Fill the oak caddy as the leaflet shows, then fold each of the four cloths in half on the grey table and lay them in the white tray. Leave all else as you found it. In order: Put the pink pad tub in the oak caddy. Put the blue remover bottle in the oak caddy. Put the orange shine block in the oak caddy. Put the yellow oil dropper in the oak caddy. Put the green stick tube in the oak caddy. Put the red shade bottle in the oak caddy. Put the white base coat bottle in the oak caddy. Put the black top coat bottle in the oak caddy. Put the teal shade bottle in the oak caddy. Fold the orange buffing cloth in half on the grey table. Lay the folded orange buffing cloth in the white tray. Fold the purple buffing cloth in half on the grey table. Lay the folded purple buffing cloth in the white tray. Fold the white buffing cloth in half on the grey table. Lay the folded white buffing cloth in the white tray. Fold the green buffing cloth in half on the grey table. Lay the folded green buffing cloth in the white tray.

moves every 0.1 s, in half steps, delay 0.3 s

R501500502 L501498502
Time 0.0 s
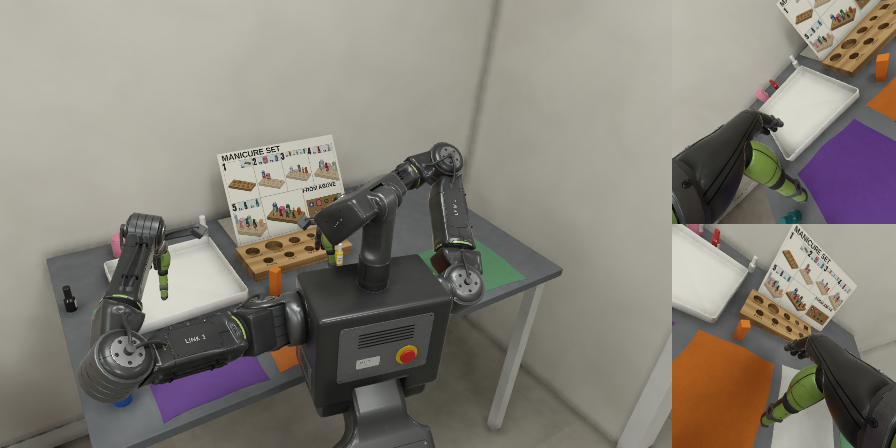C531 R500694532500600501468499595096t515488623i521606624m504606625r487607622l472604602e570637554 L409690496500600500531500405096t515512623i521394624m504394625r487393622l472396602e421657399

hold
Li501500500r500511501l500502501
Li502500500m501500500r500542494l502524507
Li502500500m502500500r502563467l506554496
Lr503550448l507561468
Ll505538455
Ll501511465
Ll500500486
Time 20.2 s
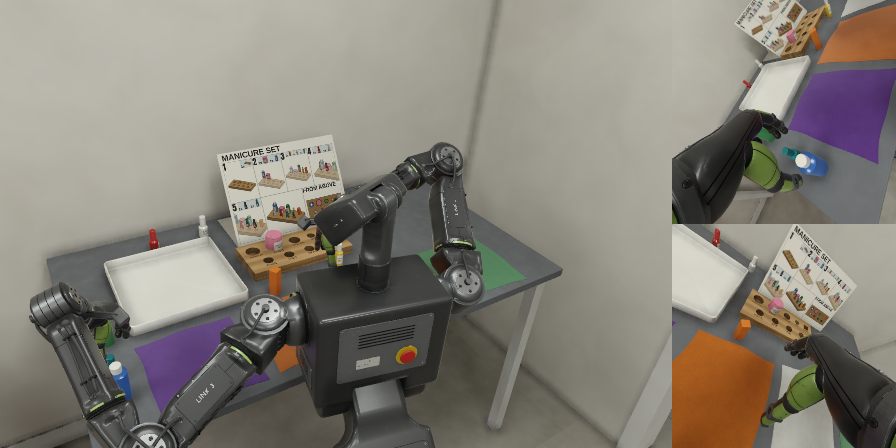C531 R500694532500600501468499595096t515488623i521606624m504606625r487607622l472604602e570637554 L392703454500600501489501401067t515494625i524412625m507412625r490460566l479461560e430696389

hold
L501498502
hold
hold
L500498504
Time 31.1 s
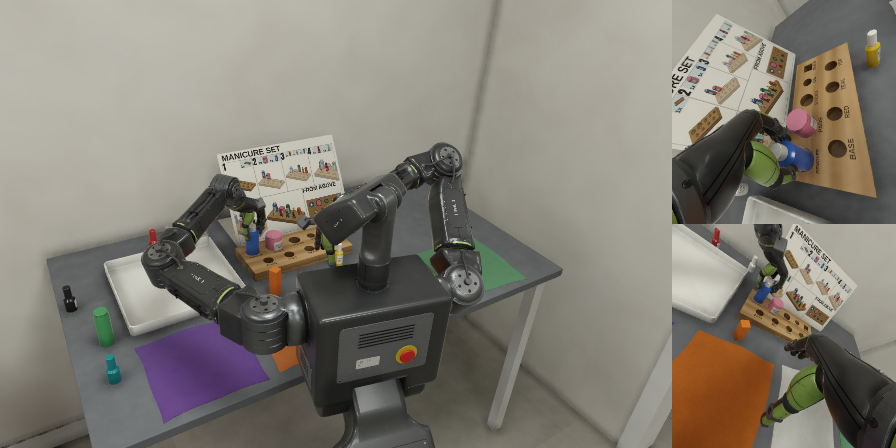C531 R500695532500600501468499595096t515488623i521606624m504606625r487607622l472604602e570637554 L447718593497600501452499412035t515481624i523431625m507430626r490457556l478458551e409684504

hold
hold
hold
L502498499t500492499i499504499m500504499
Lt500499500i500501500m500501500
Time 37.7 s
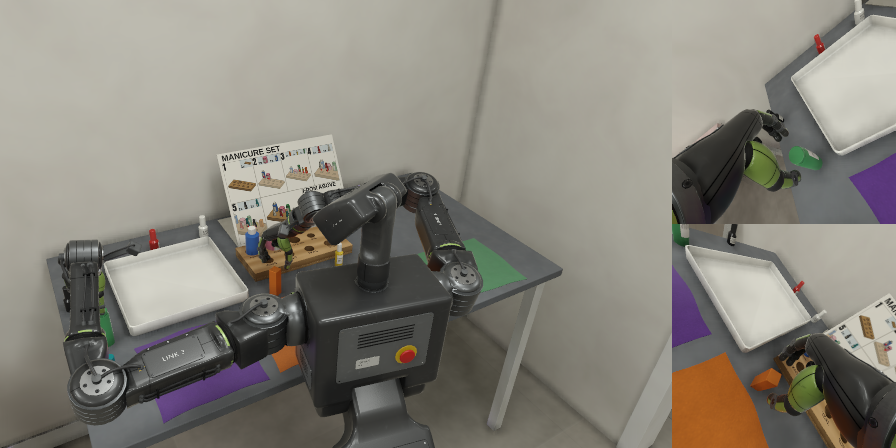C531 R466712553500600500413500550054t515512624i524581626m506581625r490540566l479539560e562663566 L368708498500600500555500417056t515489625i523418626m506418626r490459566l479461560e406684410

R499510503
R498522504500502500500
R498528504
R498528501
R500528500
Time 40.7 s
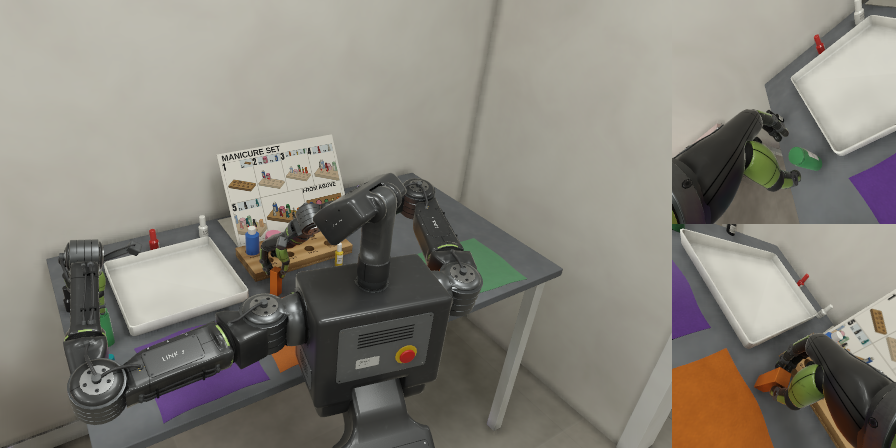C531 R465721553500600500414500550022t515525625i524561625m506562626r490540566l479539560e561668567 L368708498500600500555500417056t515489625i523418626m506418626r490459566l479461560e406684410

Rr500500497
Rr500500497l500500498
Rr500500497l500500498
R503486501
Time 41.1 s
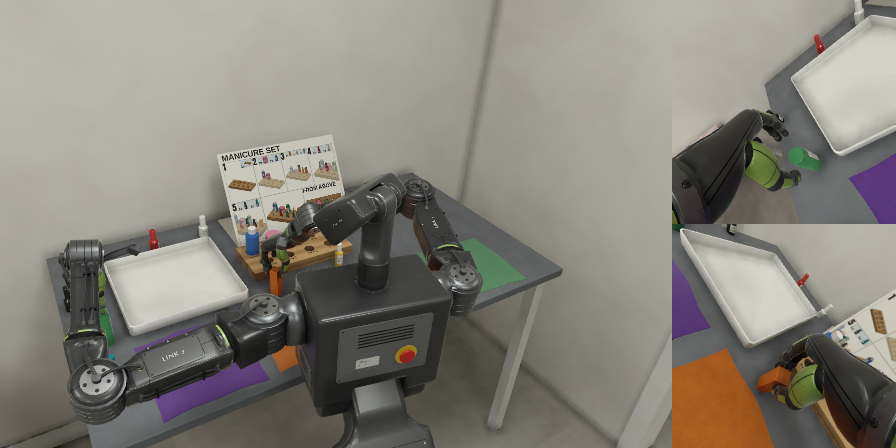C531 R465721554500600500414500550020t515527624i524561625m506563625r490540562l479540556e561668567 L368708498500600500555500417056t515489625i523418626m506418626r490459566l479461560e406684410

R503466501t502515496r500501497l500501498
R505440504
R506420510500502500500e506456490
R515426530500508500500m499494498r499501499l500501499e516458491
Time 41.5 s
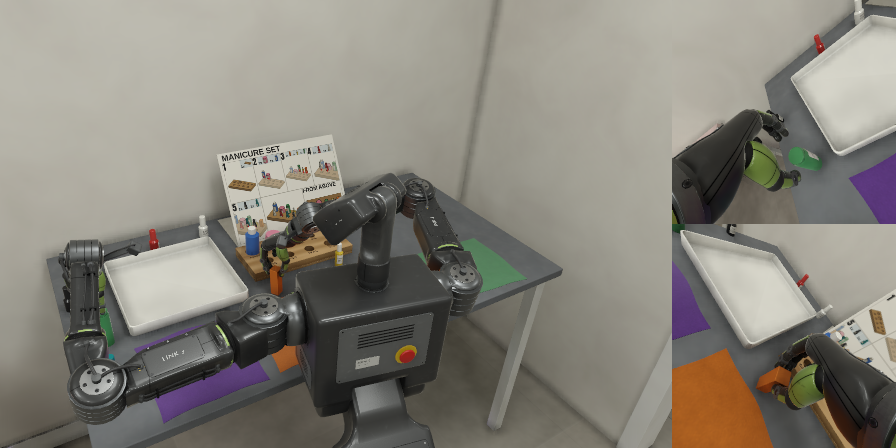C531 R465719554500600500414500550020t515527624i524561625m506563625r490540559l479540553e561668567 L368708498500600500555500417056t515489625i523418626m506418626r490459566l479461560e406684410

R529450557500514500500
R540476576498518501500
R543490586498518501500m500494498r500502499l500501499
R543498586500518500500
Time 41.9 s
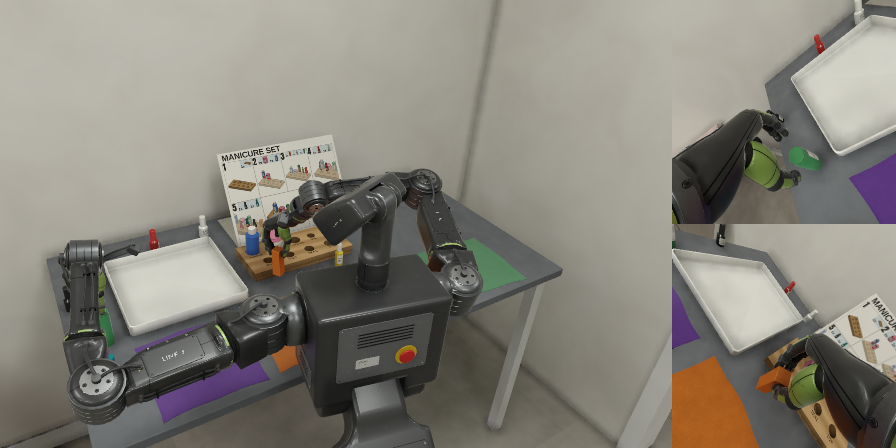C531 R467706557500600500415500553020t515527624i524561625m506563625r490541557l478541552e563660565 L368708498500600500555500417056t515489625i523418626m506418626r490459566l479461560e406684410

R540500585502520499500
R540498585502520499500
R543498586500520500500e523500500
R546498587500520500500
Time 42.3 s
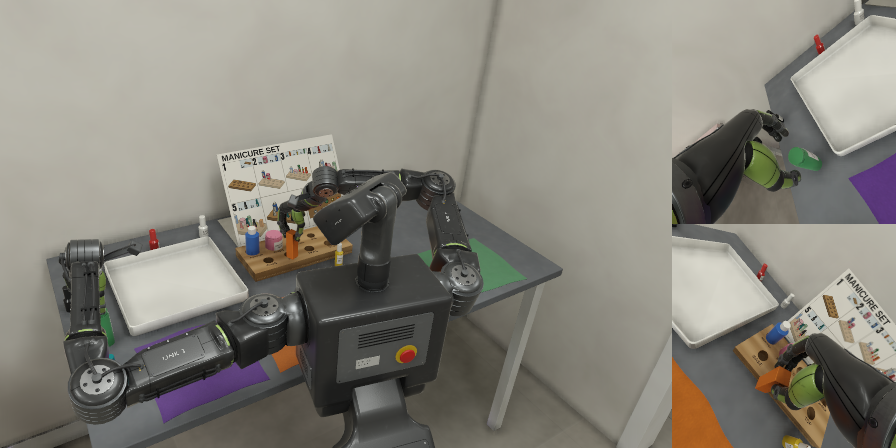C531 R475703574499600499423500563020t515527624i524561625m506563625r490543556l478542551e572661566 L368708498500600500555500417056t515489625i523418626m506418626r490459566l479461560e406684410

R543496586500520500500
R542498584500520500500
R542498584501520502500
R543500586503520501500
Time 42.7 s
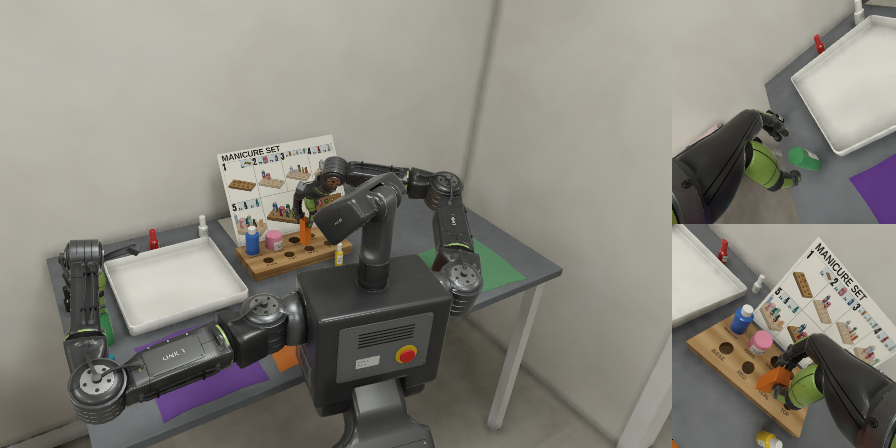C531 R485702595500600499434500576020t515527624i524561625m506563625r490543556l478542551e578662567 L368708498500600500555500417056t515489625i523418626m506418626r490459566l479461560e406684410

R543502586502520499500
R537512576500516500500
R529528562500510500500t503515496i498491497
R521536544503506501500e498516504
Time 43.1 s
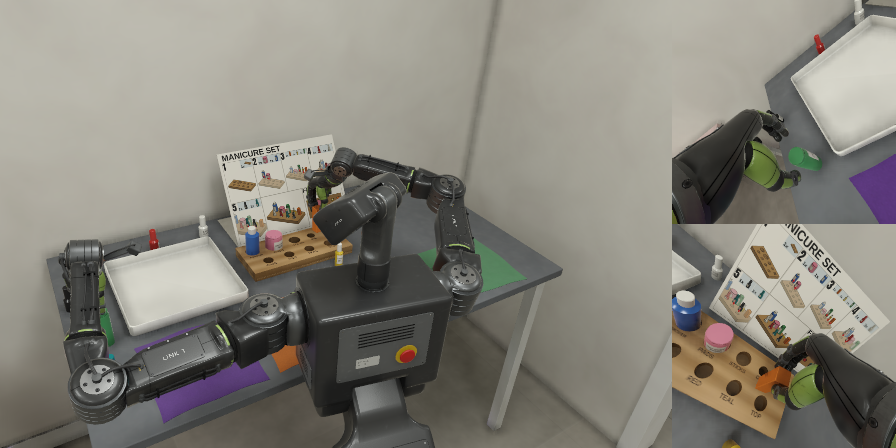C531 R493702612499600500445500584020t515527624i524561625m506563625r490543556l478542551e580664567 L368708498500600500555500417056t515489625i523418626m506418626r490459566l479461560e406684410

R513534527e499512503
R508520514
R505508504500500500500
hold
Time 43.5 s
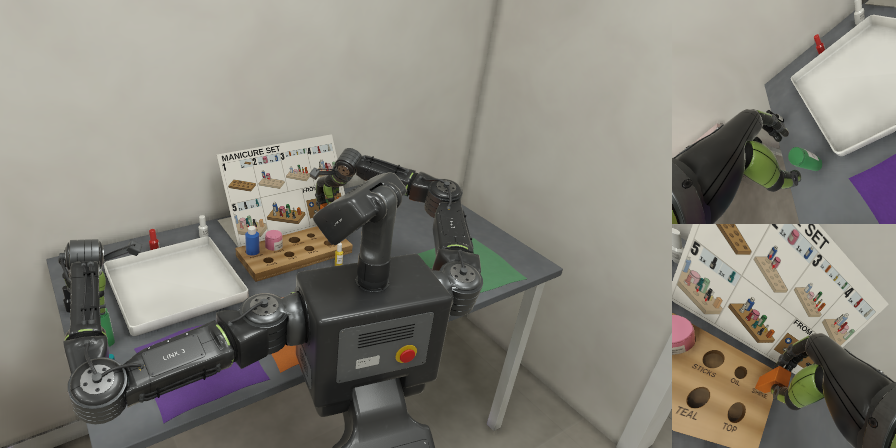C531 R499709627499600500453500588020t516526624i524561625m506562625r490543556l478542551e579668568 L368708498500600500555500417056t515489625i523418626m506418626r490459566l479461560e406684410

hold
hold
hold
R503500501501500502500
R504502502
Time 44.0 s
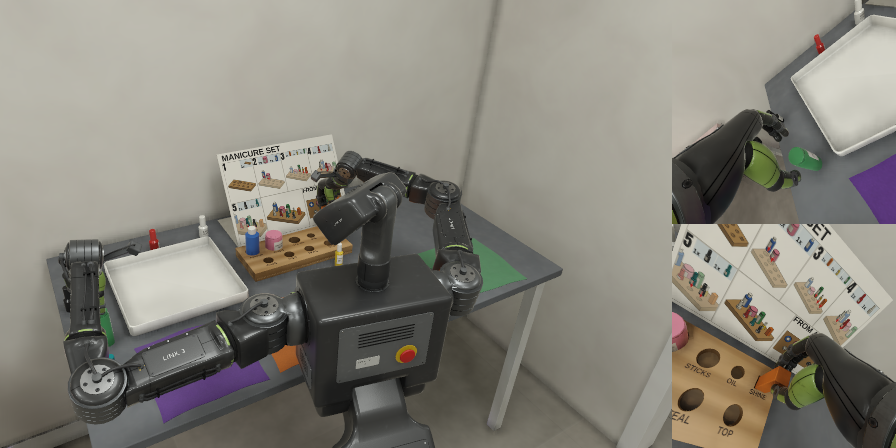C531 R499711628499600500453500588020t516526624i524561625m506562625r490543556l478542551e579669568 L368708498500600500555500417056t515489625i523418626m506418626r490459566l479461560e406684410

R504504502502498503500
R504504502
R504502502501498502500
hold
hold
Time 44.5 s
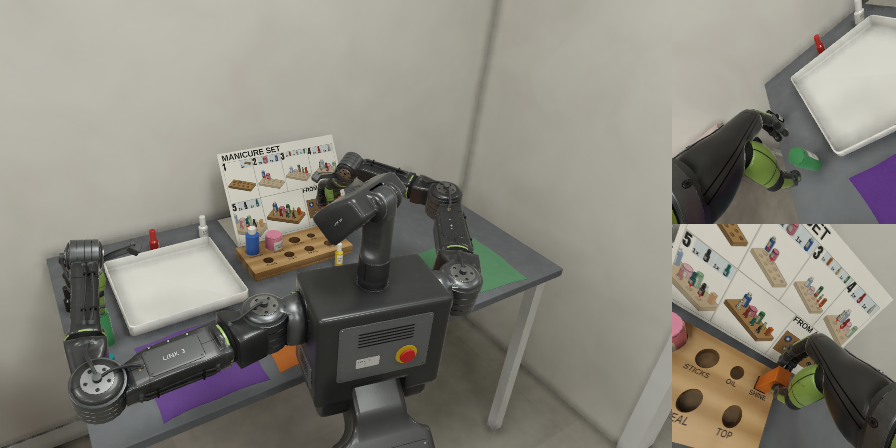C531 R500712628498600501452498588020t516526624i524561625m506562625r490543556l478542551e580670568 L368708498500600500555500417056t515489625i523418626m506418626r490459566l479461560e406684410

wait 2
R502498496
hold
Ri498490497m500495499
hold
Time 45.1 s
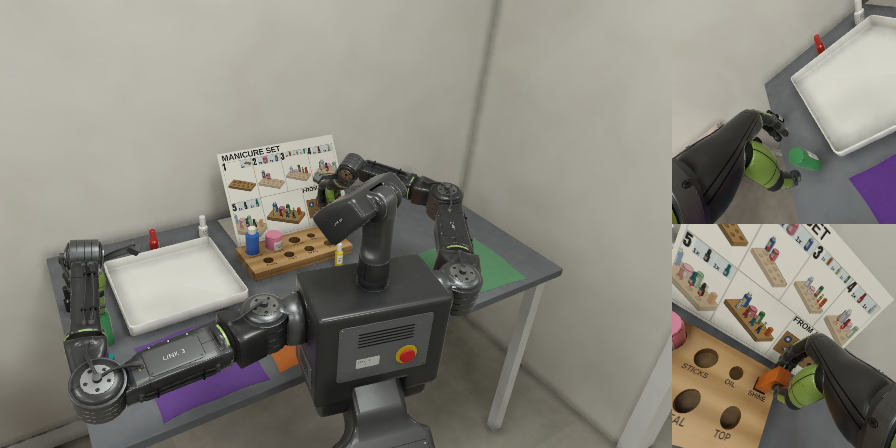C531 R500712629497600501452498587020t516526624i524561625m506562625r490543556l478542551e580671568 L368708498500600500555500417056t515489625i523418626m506418626r490459566l479461560e406684410

hold
hold
R503500501
R503502501
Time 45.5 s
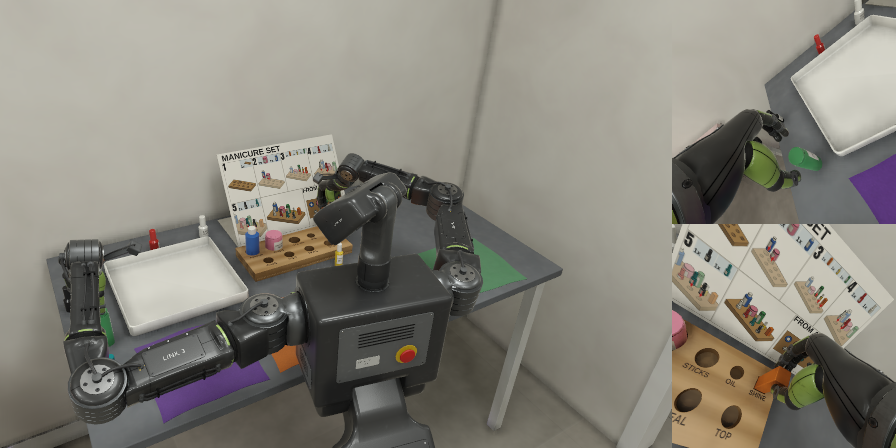C531 R500712629497600501451498587020t516526624i524561625m506562625r490543556l478542551e580671568 L368708498500600500555500417056t515489625i523418626m506418626r490459566l479461560e406684410

R502506499
R502510499
R502512499t501515497
R502518499
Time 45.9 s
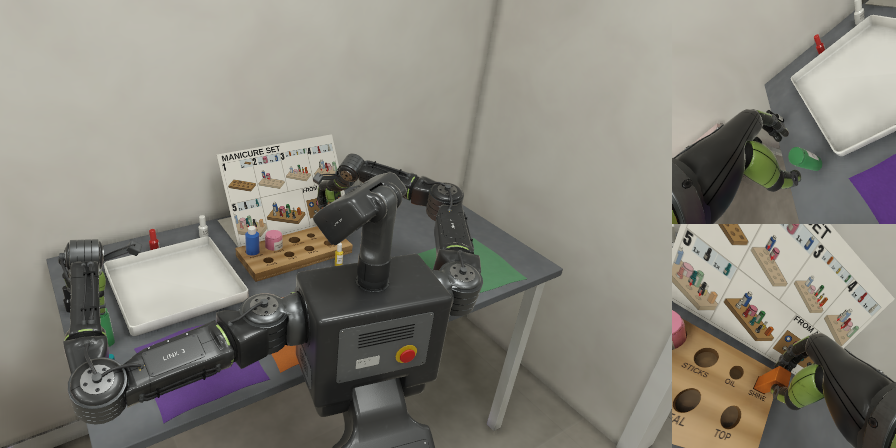C531 R500713629497600501452498587020t516526624i524561625m506562626r490543556l478542551e580671568 L368708498500600500555500417056t515489625i523418626m506418626r490459566l479461560e406684410

R502522499
R502528499497500499500
R502524499
R503516498
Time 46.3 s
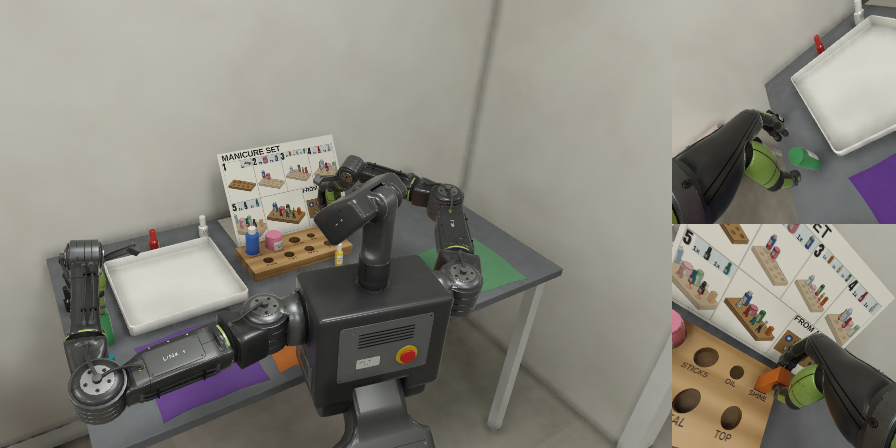C531 R500713629497600502452497587020t515526624i523561625m506562626r490543556l478542551e580672569 L368708498500600500555500417056t515489625i523418626m506418626r490459566l479461560e406684410

hold
R502506499
hold
hold
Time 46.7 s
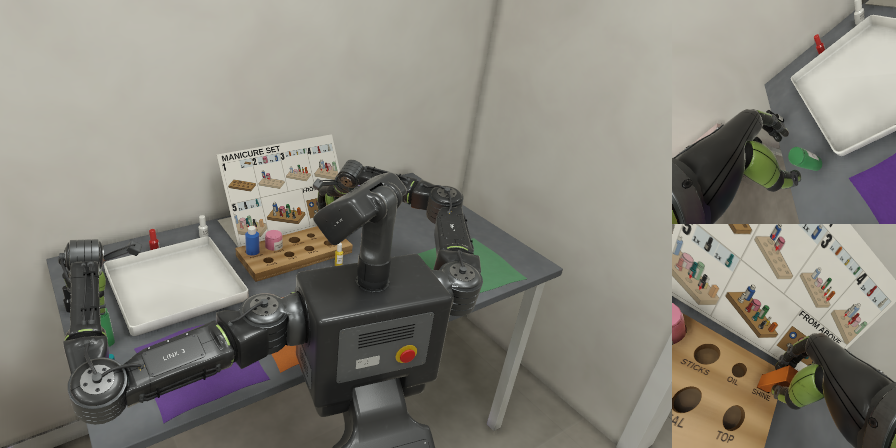C531 R500717629497600501452498587020t514526625i523561625m506562626r490543556l478542551e581673569 L368708498500600500555500417056t515489625i523418626m506418626r490459566l479461560e406684410

R502500499t504515496i499491497
R502496499
R501494497502500496500
R498494497505502493500
R498494497507504492500
R496494498507502492500
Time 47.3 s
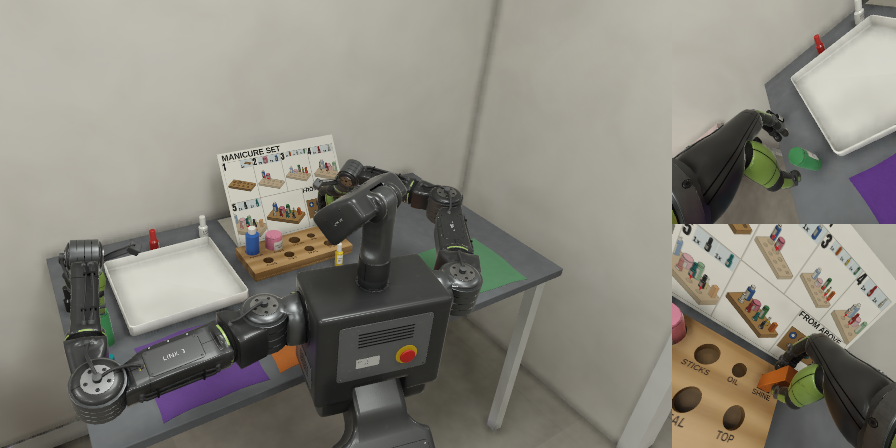C531 R500717629497600501452498587020t515526625i524561625m506562626r490543556l478542551e580673569 L368708498500600500555500417056t515489625i523418626m506418626r490459566l479461560e406684410

R499494498506502490500
R499496498504502491500
R499496498504502495500
R502498499
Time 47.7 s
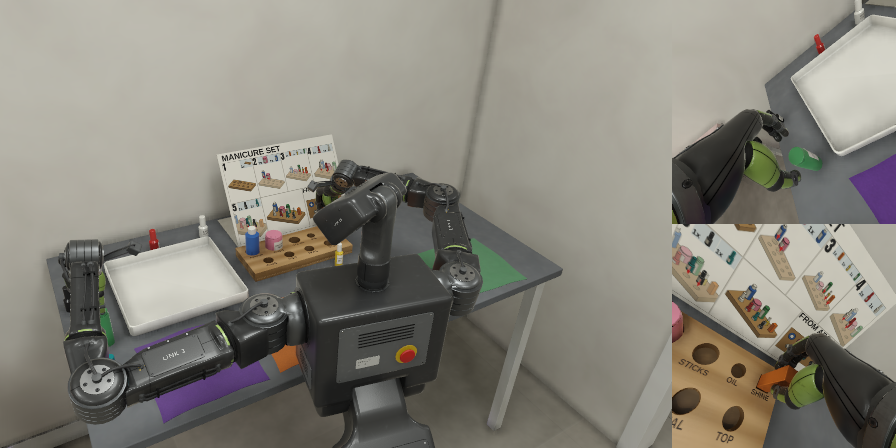C531 R499716628504600505453497588020t515526625i524561625m506562626r490543556l478542551e578672569 L368708498500600500555500417056t515489625i523418626m506418626r490459566l479461560e406684410

hold
hold
R502498499498498501500
R502500499498496501500
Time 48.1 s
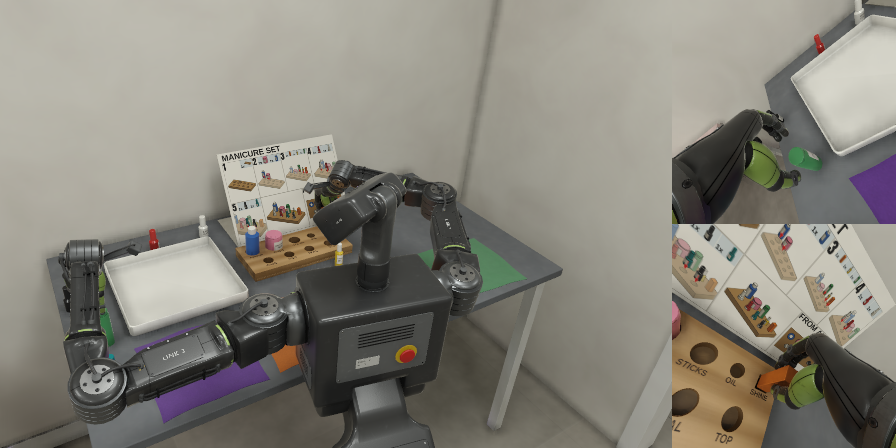C531 R499716628508599507454497589020t515526625i524561625m506562626r490543556l478542551e576671569 L368708498500600500555500417056t515489625i523418626m506418626r490459566l479461560e406684410

R503502498
R503502498
R502502499
R502504499
R502506499
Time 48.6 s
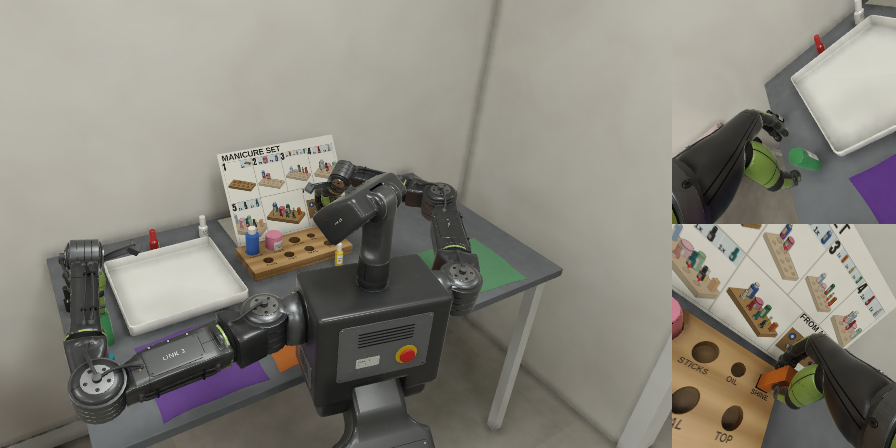C531 R499717628507600507452497588020t515526625i524561625m506562626r490543556l478542551e576671569 L368708498500600500555500417056t515489625i523418626m506418626r490459566l479461560e406684410

R502504499
R502502499
hold
hold
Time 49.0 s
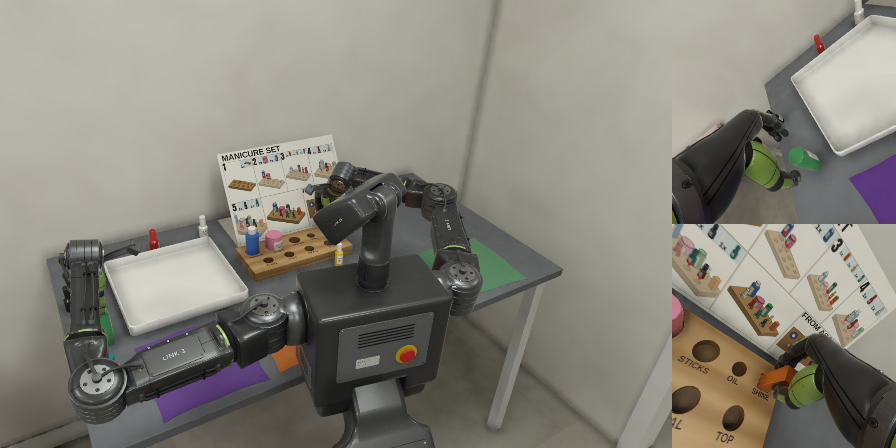C531 R499718628507600507452497588020t515526625i524561625m506562626r490543556l478542551e576672569 L368708498500600500555500417056t515489625i523418626m506418626r490459566l479461560e406684410

hold
R502502499
R502506499
R502508499
R503508498e500498500
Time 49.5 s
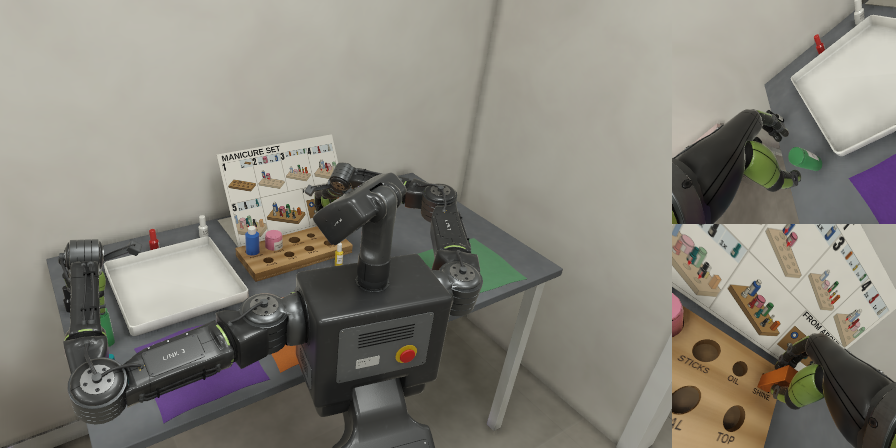C531 R499718628507600507452497588020t515526625i524561625m506562626r490543556l478542551e576672569 L368708498500600500555500417056t515489625i523418626m506418626r490459566l479461560e406684410

R503508498e500498500
R503506501e500502500
R502506499e500504500
R502504499e496498500
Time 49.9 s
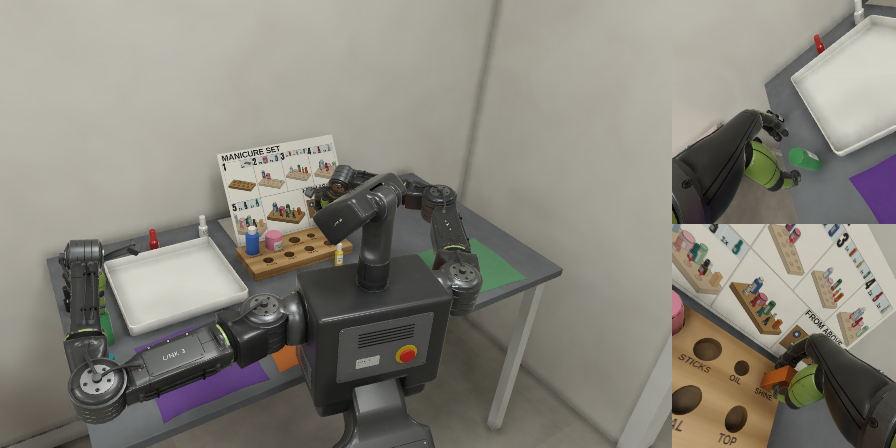C531 R499720628507600507452497588020t515526625i524561625m506562626r490543556l478542551e576673569 L368708498500600500555500417056t515489625i523418626m506418626r490459566l479461560e406684410

Re496498500
hold
hold
hold
